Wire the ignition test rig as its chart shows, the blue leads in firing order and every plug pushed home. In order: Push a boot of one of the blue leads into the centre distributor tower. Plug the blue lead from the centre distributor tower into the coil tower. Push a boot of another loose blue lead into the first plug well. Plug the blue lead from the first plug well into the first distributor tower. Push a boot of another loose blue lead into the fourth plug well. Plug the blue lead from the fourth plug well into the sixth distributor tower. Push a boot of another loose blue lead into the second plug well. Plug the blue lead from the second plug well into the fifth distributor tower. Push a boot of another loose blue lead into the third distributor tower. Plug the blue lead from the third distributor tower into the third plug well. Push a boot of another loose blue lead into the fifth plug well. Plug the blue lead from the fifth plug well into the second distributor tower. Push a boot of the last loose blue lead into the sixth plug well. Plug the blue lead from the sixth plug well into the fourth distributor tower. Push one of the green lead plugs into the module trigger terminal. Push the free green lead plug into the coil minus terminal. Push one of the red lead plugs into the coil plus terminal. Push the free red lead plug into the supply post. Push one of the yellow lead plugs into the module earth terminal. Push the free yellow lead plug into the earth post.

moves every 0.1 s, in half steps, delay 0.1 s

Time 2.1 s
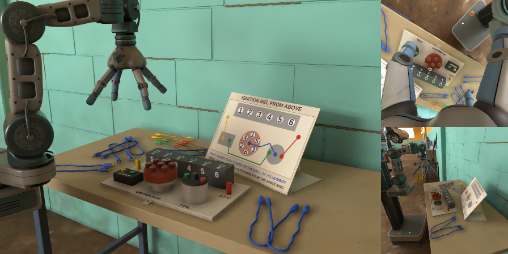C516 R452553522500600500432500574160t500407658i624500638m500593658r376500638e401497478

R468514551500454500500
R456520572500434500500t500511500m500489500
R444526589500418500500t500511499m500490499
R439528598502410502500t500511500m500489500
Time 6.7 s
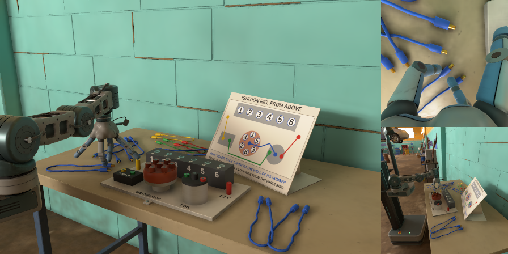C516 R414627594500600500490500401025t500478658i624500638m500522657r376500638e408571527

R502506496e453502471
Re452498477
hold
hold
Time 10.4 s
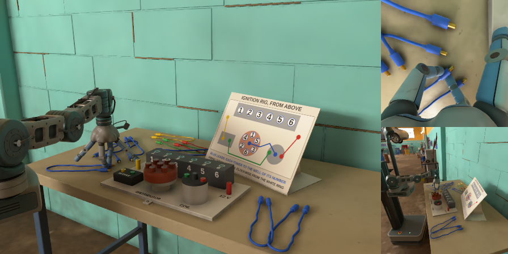C516 R414629593500600500490500401011t500486657i621500641m500515657r378500640e400572523

R500476500t500508496i493500505r507500506
R500456500500506500500i493500505m500486493r507500505
R502436500500516500500i493500505r507500505
R506418497500530500500i493500505r507500505
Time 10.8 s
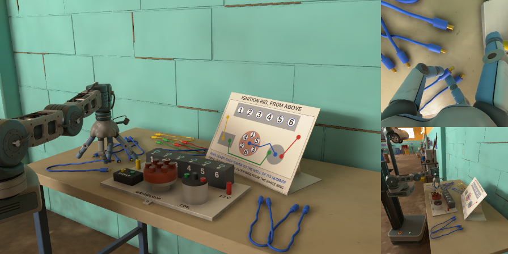C516 R414621593500600500485500401010t500486657i613500647m500515657r387500647e400564523

R513412493500546500500i493500505r507500505e522418498
R526432485500566498500i493500504r507500504e527440493
R539462478498584500500i493500504r503500502
R545482473500592500500i493500504
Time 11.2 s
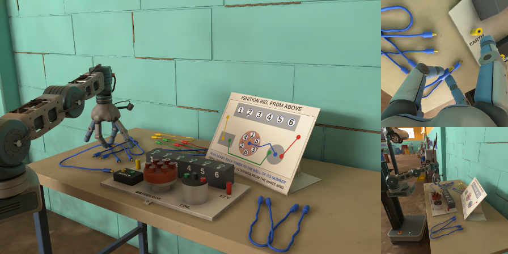C516 R419607590500600500442501419010t500486657i605500652m500515657r395500652e403552521

R545494473500592500500i493500504r502500501
R547500473500590500500r501500501
R547500473502590500500e514510483
R545500473502590498500
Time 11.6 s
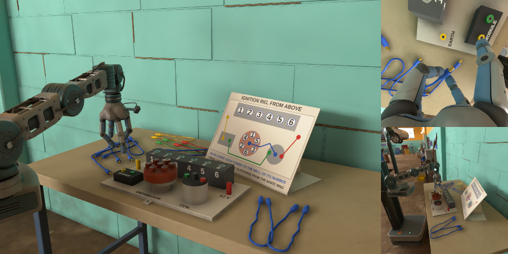C516 R429606584501600501404501473010t500486657i598500656m500515657r395500653e405551517

R547500473502592500500r497500498e518510486
R547500473502592500500r496500497
R547504473502588500500e522508484
R539522476502578500500e520524486
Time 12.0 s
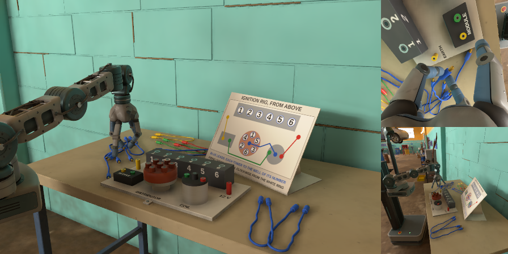C516 R439606579502600502408501539010t500486657i598500656m500515657r392500651e408553513

R532538479502564500500
R519544488500538500500
R506534497500514500500
R502522500e510520499
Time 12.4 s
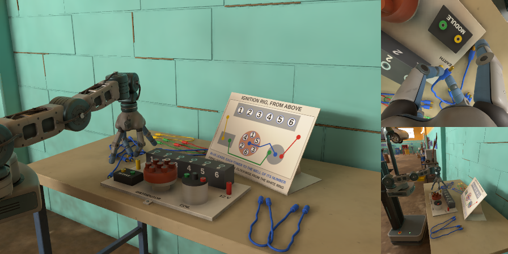C516 R444614576502600502424500566010t500486657i598500656m500515657r391500650e410562512

hold
hold
R498498500502500500500
hold
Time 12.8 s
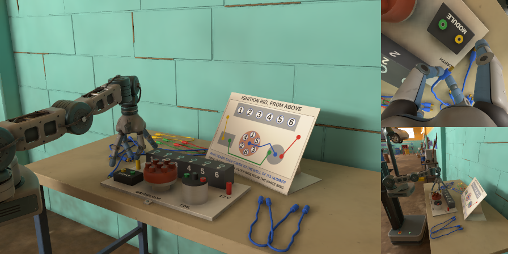C516 R444615576502600502425500566010t500486657i598500656m500515657r391500650e411562512

hold
hold
hold
hold
hold
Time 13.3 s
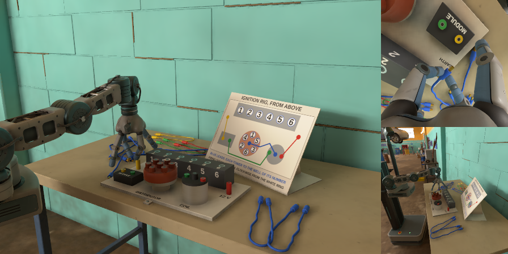C516 R443615576502600503425500566010t500486657i598500656m500515657r391500650e411562511

hold
hold
hold
hold
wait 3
